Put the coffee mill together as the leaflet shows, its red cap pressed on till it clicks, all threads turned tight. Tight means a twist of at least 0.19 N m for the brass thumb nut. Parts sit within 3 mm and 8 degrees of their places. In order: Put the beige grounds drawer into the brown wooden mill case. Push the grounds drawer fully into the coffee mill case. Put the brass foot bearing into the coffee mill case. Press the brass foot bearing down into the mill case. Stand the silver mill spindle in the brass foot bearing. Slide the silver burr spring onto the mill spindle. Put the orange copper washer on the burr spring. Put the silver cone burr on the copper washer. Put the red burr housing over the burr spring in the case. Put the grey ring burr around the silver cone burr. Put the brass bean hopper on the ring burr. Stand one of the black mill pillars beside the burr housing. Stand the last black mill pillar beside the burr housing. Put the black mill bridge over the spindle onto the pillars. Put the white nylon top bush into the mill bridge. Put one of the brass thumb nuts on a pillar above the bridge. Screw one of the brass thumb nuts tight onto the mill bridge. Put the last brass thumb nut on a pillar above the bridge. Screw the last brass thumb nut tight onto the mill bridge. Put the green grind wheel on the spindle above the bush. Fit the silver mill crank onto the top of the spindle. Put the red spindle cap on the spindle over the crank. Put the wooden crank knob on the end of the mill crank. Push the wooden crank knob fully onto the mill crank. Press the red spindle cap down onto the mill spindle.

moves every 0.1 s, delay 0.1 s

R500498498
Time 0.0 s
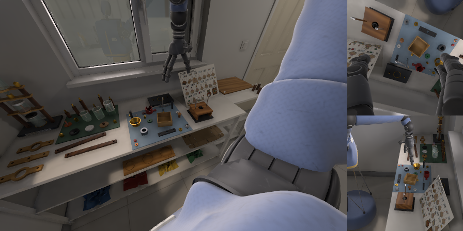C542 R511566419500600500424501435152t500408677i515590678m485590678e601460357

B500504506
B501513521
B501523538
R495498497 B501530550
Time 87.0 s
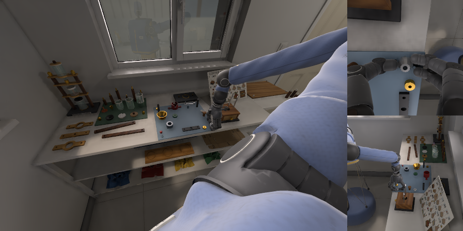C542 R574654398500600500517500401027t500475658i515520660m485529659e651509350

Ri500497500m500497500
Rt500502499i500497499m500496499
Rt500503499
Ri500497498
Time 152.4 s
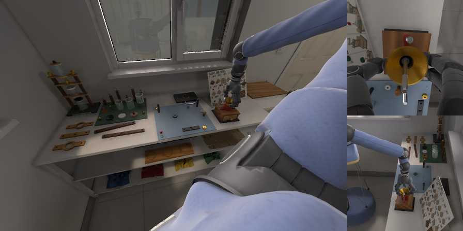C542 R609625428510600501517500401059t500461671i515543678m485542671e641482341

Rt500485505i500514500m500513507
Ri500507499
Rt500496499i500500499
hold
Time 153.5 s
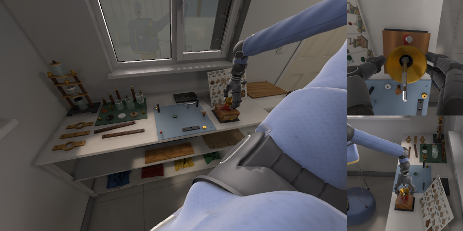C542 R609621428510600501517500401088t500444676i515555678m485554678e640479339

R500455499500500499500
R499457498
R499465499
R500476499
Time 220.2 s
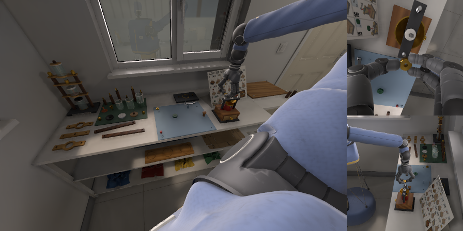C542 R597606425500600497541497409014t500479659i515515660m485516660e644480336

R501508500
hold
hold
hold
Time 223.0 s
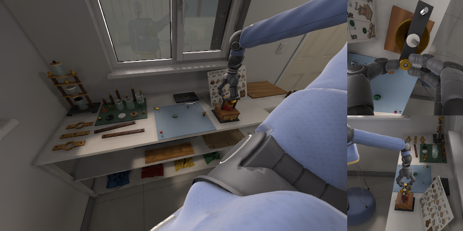C542 R597613425503600495541494409017t500478658i515517660m485517660e642483341

Ri500504500
Rt500499500i500504500m500504500
Rt500501500
hold
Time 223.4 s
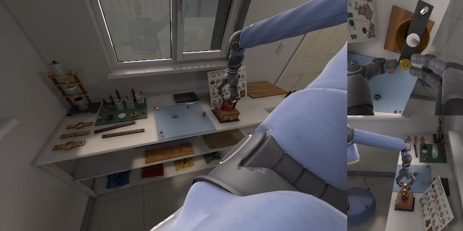C542 R597613425503600495541494409024t500475658i515521660m485522660e642483341

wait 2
R500498499
R500497499
R500495499500499500500
R499492499502488502500
R499489499505476504500
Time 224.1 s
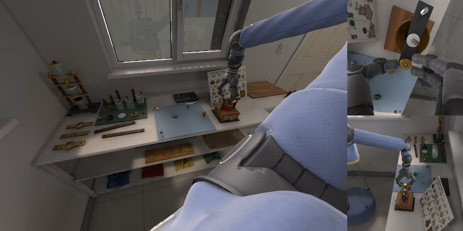C542 R597613425503600495544494410024t500476658i515522660m485523661e642482339

R499488498504470503500
R499490498502470501500
R499494500501480500500
R500498499500493501500
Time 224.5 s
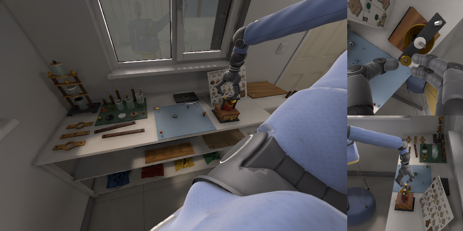C542 R596609426501600500577499436024t500476658i515522660m485523661e641477336

hold
hold
hold
hold
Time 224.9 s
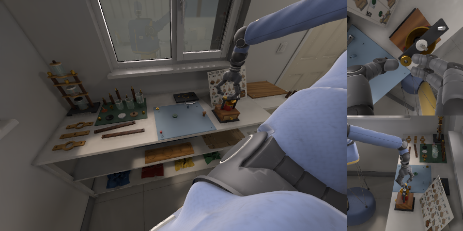C542 R596609426500600500579500438024t500476658i515522660m485523661e641477335

Rt500506501i500495500m500494500
Rt500506501
Rt500505500i500495500m500494500
Rt500504500i500495500m500494500
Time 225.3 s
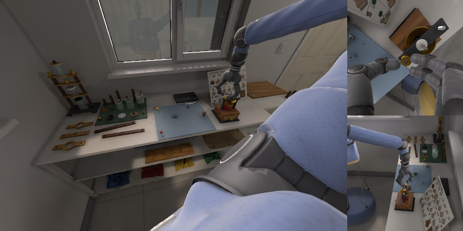C542 R596609426500600500578500438015t500481659i515518660m485518661e642477335

Ri500495500
Rt500503500
Rt500503497i500496498m500496498
Rt500502500i500499500m500500499
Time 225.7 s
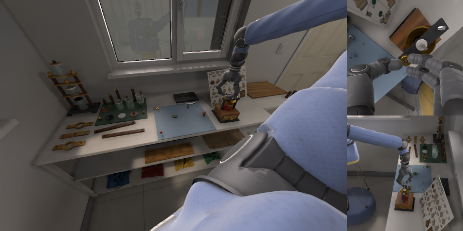C542 R596609426500600500578500438004t500485658i515512659m485512660e642477335

Rt500501500
Rt500500501
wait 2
R500503499
R500507499500503499500
R500506499500520499500
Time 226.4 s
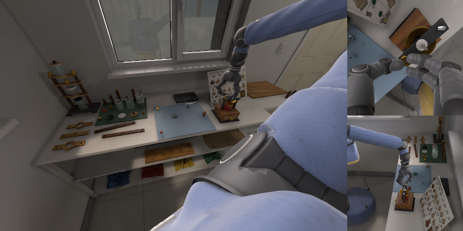C542 R596610426500600500578500438005t500486659i515513660m485513660e642478336

R500502499501539500500
R501501499500548500500i500501501m500500501
R501501499500551500500t500499501
R500501499500551500500i500502501
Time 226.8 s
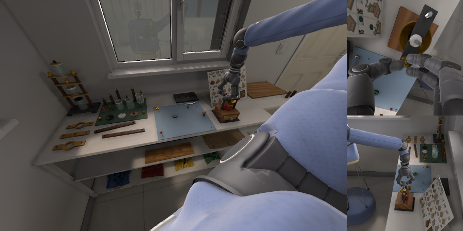C542 R597611426500600500533500406004t500486658i515512659m485513659e646485336

R500501498500551500500
R500501498500551500500i500503501
R500501499500550499500t500498502
R500501498499550499500i500503502
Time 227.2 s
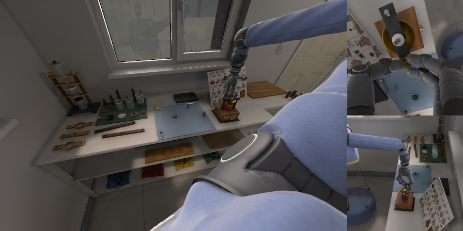C542 R597611426500600501459500409004t500486658i515512659m485513659e651491337

R499499498499532500500m500500502
R499495499500493500500
R499492499500464500500
R499493498500453500500i500500501
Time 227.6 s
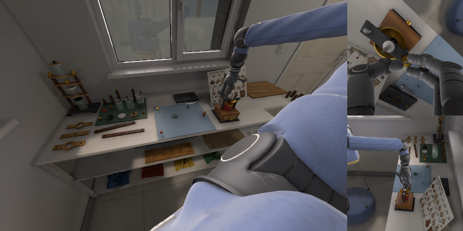C542 R597610426500600500443500418007t500485659i515514661m485513661e650491336

R499496498500451500500t500501499i500499499m500500499
R499499498500450501500
R499499499500450501500i500499499
R500499499501451501500
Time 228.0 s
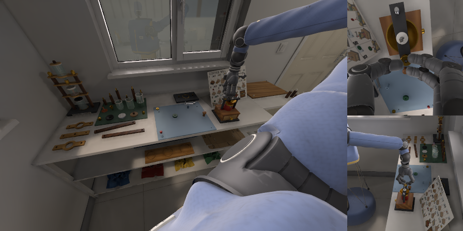C542 R597609426500600499513499401006t500485659i515514660m485513660e646484336

R500498498501451500500
R499498498501451500500
R499501498500466500500
R500505499500485501500
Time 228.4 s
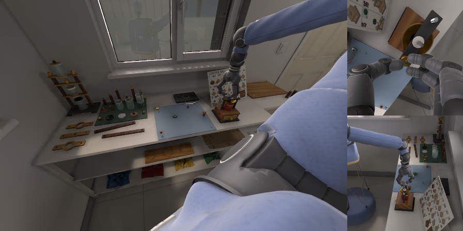C542 R596609426501600500569500428006t500485659i515514660m485513660e643479336

R501506499500512501500
R501502499500535500500
R500502499500547499500
R500502499500550500500
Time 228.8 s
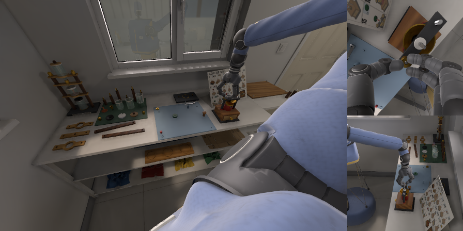C542 R597611426500600500554500416005t500486658i515513659m485513660e645483337

R500501499500551500500
R500501498500551499500
R500501498500551499500t500499501
R500501498500550500500
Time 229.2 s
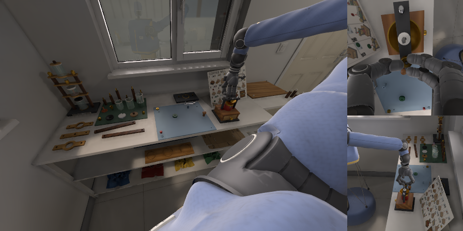C542 R597611426500600500483500402004t500486658i515512659m485513659e649490337

R500501498500550500500t500499502i500501502
R500500498500541500500m500501502
R499497499500507500500i500502502
R499493499500472500500
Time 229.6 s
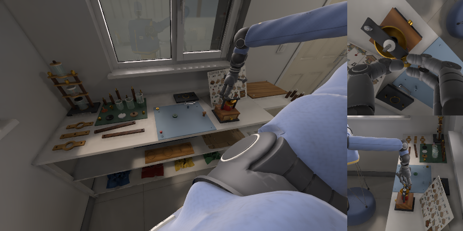C542 R597611426500600500431500428004t500486658i515512660m485513660e652494336

R499493498500455499500
R499495498500451500500t500500499i500500499m500500499
R499498499500450500500
R500499499500451500500
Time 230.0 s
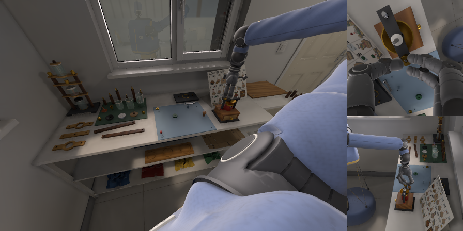C542 R597609426500600500488500401006t500485659i515514661m485513661e648487336

R499499498500450500500
R499498498500450501500
R500497499501450501500
R500500498501460501500
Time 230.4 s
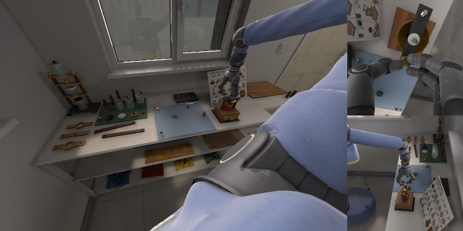C542 R596609426501600500559499419006t500485659i515513660m485513660e643480336

R500505498500480500500
R500506499500504500500
R500503499500528500500
R500502499500544500500
